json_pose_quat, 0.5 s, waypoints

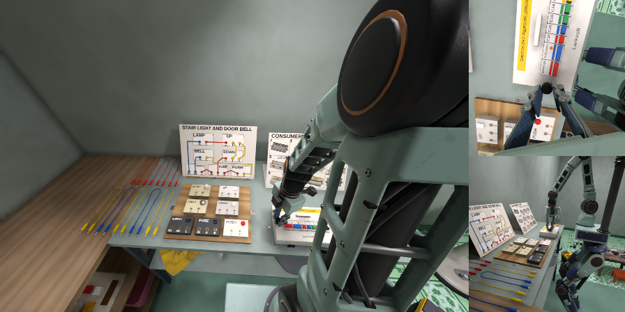R 324 -24 103, 0 0 -100, -91 -41 0, 23. Base. Camera 5 139 695, 76 4 -65, 5 -100 0
{"arm": {"position": [0.324, -0.024, 0.103], "rotation": [0.001, 0.840, -0.542, 0.002], "gripper": 0.023}, "base": [0.000, 0.000, 0.000]}

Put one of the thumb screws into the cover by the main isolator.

{"arm": {"position": [0.323, -0.025, 0.093], "rotation": [0.001, 0.841, -0.542, 0.002], "gripper": 0.013}}
